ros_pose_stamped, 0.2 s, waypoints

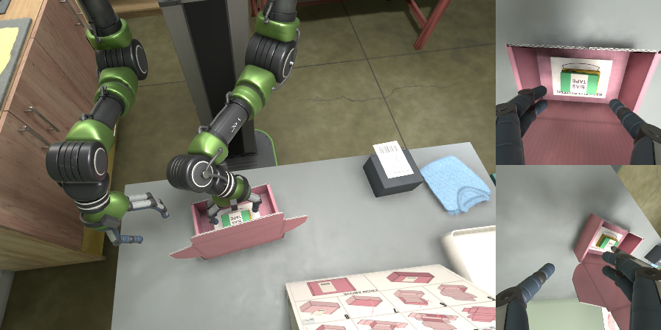R 504 -191 180, 8 44 -89, -59 75 31, 70, tips 0 -44 145, 12 43 146, -12 43 147. L 478 9 110, 11 -3 -99, -9 100 -4, 92, tips 0 55 145, 12 -54 147, -12 -54 147. Base. Camera 708 51 819, -46 1 -89, 12 99 -5
right_pose: {position: {x: 0.5036, y: -0.1913, z: 0.1803}, orientation: {x: -0.294, y: 0.928, z: 0.202, w: 0.108}}
right_gripper: {position: 0.0696}
right_thumb: {thumb_x: 0.0000, thumb_y: -0.0440, thumb_z: 0.1454}
right_index: {index_x: 0.0115, index_y: 0.0428, index_z: 0.1464}
right_middle: {middle_x: -0.0115, middle_y: 0.0428, middle_z: 0.1466}
left_pose: {position: {x: 0.4777, y: 0.0092, z: 0.1100}, orientation: {x: -0.045, y: 0.997, z: -0.017, w: 0.053}}
left_gripper: {position: 0.0919}
left_thumb: {thumb_x: 0.0000, thumb_y: 0.0551, thumb_z: 0.1453}
left_index: {index_x: 0.0115, index_y: -0.0540, index_z: 0.1467}
left_middle: {middle_x: -0.0115, middle_y: -0.0539, middle_z: 0.1468}
base: {forward: 0.0000, left: 0.0000, turn_left: 0.000}

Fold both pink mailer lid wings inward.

right_pose: {position: {x: 0.5227, y: -0.1759, z: 0.1824}, orientation: {x: -0.294, y: 0.928, z: 0.202, w: 0.108}}
right_gripper: {position: 0.0704}
right_thumb: {thumb_x: 0.0000, thumb_y: -0.0444, thumb_z: 0.1455}
right_index: {index_x: 0.0115, index_y: 0.0432, index_z: 0.1465}
right_middle: {middle_x: -0.0115, middle_y: 0.0428, middle_z: 0.1465}
left_pose: {position: {x: 0.4792, y: 0.0479, z: 0.1295}, orientation: {x: 0.006, y: 0.996, z: -0.059, w: 0.068}}
left_gripper: {position: 0.0816}
left_thumb: {thumb_x: 0.0000, thumb_y: 0.0511, thumb_z: 0.1453}
left_index: {index_x: 0.0115, index_y: -0.0520, index_z: 0.1467}
left_middle: {middle_x: -0.0115, middle_y: -0.0519, middle_z: 0.1468}
